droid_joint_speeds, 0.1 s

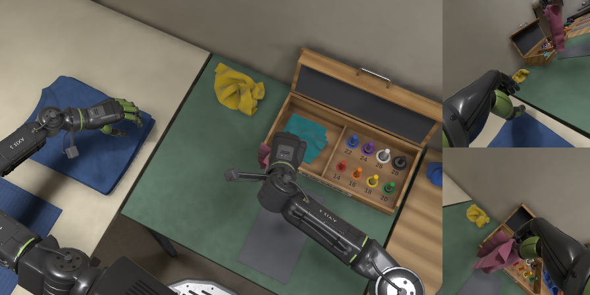R joints 98 34 -87 114 52 -75 71, 521 -48 1126, 23 5 -97, 95 23 23, 0, tips 17 46 122, 21 60 125, 4 49 125, -12 49 122, -27 52 109. L joints 52 87 -72 97 -25 33 106, 457 364 983, 22 -39 -89, -73 54 -42, 36, tips 15 -21 124, 21 -72 126, 4 -72 125, -12 -73 121, -28 -75 109. Torso joints 473. Base. Camera 84 -174 2371, 29 19 -94, 45 -89 -4

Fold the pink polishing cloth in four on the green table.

[0.16, -0.04, -0.10, 0.33, 0.15, -0.10, 0.28, 1.00, 0.000, 0.000, 0.000, 0.000, 0.000, 0.000, 0.000, 0.000, 0.000, 0.000, 0.000, 0.000, 0.000, 0.000, 0.000, 0.02, 0.01, 0.01, 0.01, -0.03, 0.01, 0.04, 0.62, 0.000, 0.000, 0.000, 0.000, 0.000, 0.000, 0.000, 0.000, 0.000, 0.000, 0.000, 0.000, 0.000, 0.000, 0.000, -0.010, 0.000, 0.000, 0.00]
